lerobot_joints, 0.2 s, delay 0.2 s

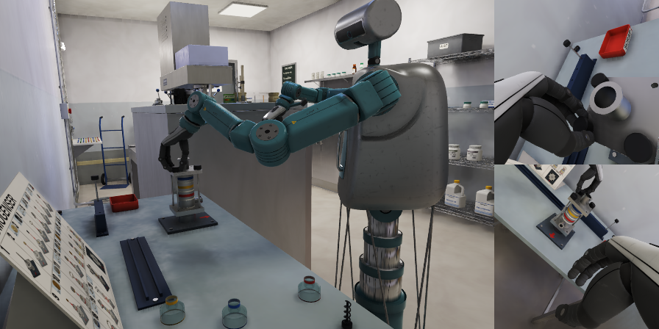R joints 96 55 -84 127 76 -63 31, 420 -128 258, 0 0 -100, 70 71 0, 38, tips 14 20 124, 24 73 125, 7 73 125. L joints 65 28 -39 78 33 -84 33, 641 260 207, 0 0 -100, -99 -12 0, 16, tips 16 -32 124, 24 -63 125, 6 -63 125. Torso joints 367. Base. Camera 90 1162 393, 32 -93 -18, -95 -32 -3
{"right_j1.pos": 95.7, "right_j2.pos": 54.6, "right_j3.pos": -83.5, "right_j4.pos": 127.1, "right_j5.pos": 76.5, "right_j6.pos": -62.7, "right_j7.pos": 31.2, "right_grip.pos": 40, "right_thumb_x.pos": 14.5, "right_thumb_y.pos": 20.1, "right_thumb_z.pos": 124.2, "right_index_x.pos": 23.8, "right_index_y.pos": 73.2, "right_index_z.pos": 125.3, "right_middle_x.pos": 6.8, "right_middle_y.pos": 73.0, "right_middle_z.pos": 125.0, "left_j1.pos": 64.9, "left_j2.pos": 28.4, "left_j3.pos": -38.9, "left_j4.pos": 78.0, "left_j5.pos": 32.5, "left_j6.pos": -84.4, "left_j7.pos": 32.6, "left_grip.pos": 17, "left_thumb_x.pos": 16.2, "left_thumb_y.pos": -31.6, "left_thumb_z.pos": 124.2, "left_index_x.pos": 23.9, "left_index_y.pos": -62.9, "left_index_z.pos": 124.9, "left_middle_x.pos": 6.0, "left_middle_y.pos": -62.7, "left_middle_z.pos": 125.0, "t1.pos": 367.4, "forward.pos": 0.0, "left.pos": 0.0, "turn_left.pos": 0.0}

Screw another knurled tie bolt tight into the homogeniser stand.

{"right_j1.pos": 95.8, "right_j2.pos": 54.7, "right_j3.pos": -83.4, "right_j4.pos": 127.1, "right_j5.pos": 76.6, "right_j6.pos": -62.8, "right_j7.pos": 31.2, "right_grip.pos": 40, "right_thumb_x.pos": 14.6, "right_thumb_y.pos": 20.0, "right_thumb_z.pos": 124.2, "right_index_x.pos": 23.7, "right_index_y.pos": 73.2, "right_index_z.pos": 125.3, "right_middle_x.pos": 6.8, "right_middle_y.pos": 73.0, "right_middle_z.pos": 125.0, "left_j1.pos": 68.9, "left_j2.pos": 30.6, "left_j3.pos": -36.9, "left_j4.pos": 64.0, "left_j5.pos": 62.5, "left_j6.pos": -76.2, "left_j7.pos": -19.0, "left_grip.pos": 19, "left_thumb_x.pos": 15.8, "left_thumb_y.pos": -30.1, "left_thumb_z.pos": 124.3, "left_index_x.pos": 23.9, "left_index_y.pos": -64.3, "left_index_z.pos": 125.4, "left_middle_x.pos": 6.2, "left_middle_y.pos": -64.4, "left_middle_z.pos": 125.4, "t1.pos": 366.7, "forward.pos": 0.2, "left.pos": 0.1, "turn_left.pos": 0.0}
